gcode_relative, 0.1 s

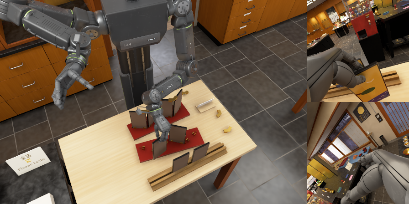R 530 -298 1468, 96 27 -12, 26 -96 -6, 81, tips 13 -10 103, 18 89 104, 3 90 105, -11 90 102, -24 88 86. L 511 -37 1002, 31 -22 -93, -89 -42 -19, 4, tips 13 -30 104, 20 -46 105, 6 -46 105, -8 -33 48, -18 -34 44. Base. Camera 1019 -194 2011, -58 15 -80, 30 95 -4

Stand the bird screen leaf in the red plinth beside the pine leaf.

T1 G91 G1 X-0.4 Y-0.4 Z0.0
T2 G91 G1 X-12.4 Y4.9 Z-0.7 A-0.1 B0.1 C1.4 S0.0
